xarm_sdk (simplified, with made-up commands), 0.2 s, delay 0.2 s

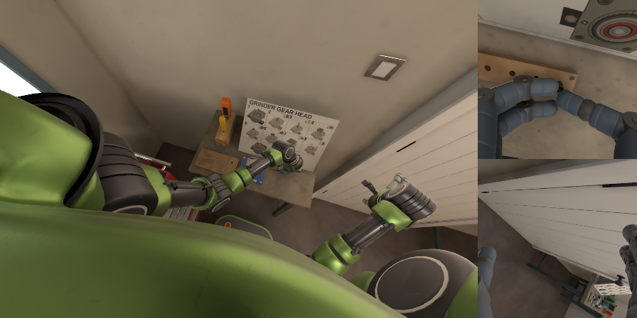R 436 -433 242, 66 -39 -64, 55 -33 77, 126, tips 0 -75 146, 12 74 147, -12 74 147. L 483 -104 21, 0 1 -100, 17 -99 -1, 0, tips 0 8 129, 12 -8 132, -12 -6 130. Base. Head 20 66. Camera 89 19 918, 38 14 -91, 34 -94 0
right.set_servo_cartesian([435.9, -433.0, 241.7, 130.0, 0.1, 59.2])
right.set_gripper_position(850)
right.move_thumb(0.0, -74.9, 145.6)
right.move_index(11.5, 73.7, 146.7)
right.move_middle(-11.5, 73.7, 146.7)
left.set_servo_cartesian([483.1, -104.2, 21.0, -179.7, -0.2, 9.9])
left.set_gripper_position(0)
left.move_thumb(0.0, 7.9, 129.5)
left.move_index(11.5, -7.8, 131.6)
left.move_middle(-11.5, -6.3, 130.0)
base.move(0.0, 0.0, 0.0)
head.move(20.1, 65.9)

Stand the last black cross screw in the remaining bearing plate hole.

right.set_servo_cartesian([435.7, -433.0, 241.8, 130.0, 0.1, 59.2])
right.move_index(11.5, 73.6, 146.8)
right.move_middle(-11.5, 73.6, 146.8)
left.set_servo_cartesian([483.5, -104.1, 25.3, -179.7, -0.2, 9.9])
left.move_thumb(0.0, 6.0, 128.5)
left.move_index(11.5, -4.9, 130.2)
left.move_middle(-11.5, -6.0, 129.8)
